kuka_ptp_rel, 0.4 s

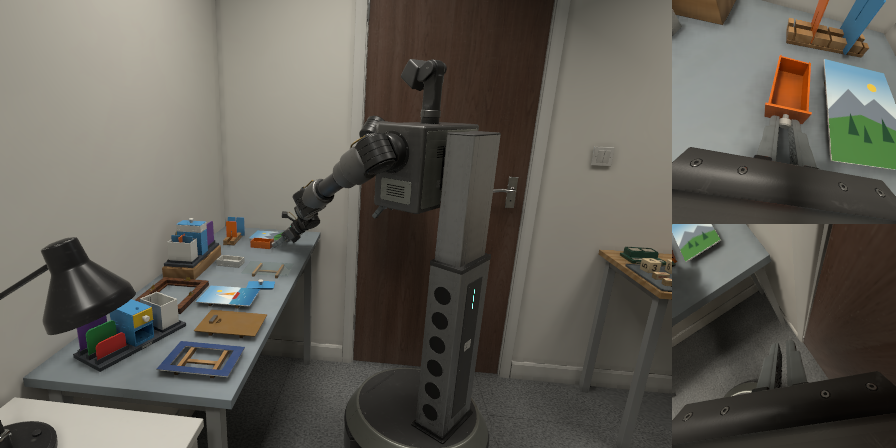R joints 98 -13 139 131 73 -50 -46, 470 -277 885, 55 15 -82, 26 -97 0, 8. L joints 56 1 -84 44 -21 -68 -58, 718 128 769, 64 41 -65, 54 -84 1, 15. Torso joints 765. Base. Camera -733 1281 1397, 66 -70 -28, -72 -69 3

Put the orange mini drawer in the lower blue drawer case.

R: PTP_REL {A1 0.09, A2 -0.26, A3 0.05, A4 0.23, A5 -0.06, A6 -0.18, A7 0.07}
R: GRIP(9.1)
L: PTP_REL {A1 0.07, A2 5.72, A3 2.26, A4 11.69, A5 -4.09, A6 -4.34, A7 0.87}
L: GRIP(0.5)
